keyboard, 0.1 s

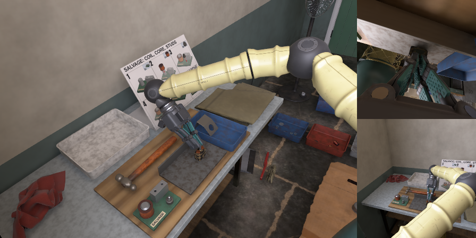R 11 633 648, 55 71 -44, 63 0 78, 4. Camera 718, -5 62 78, 100 8 0

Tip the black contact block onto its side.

> f3 x4
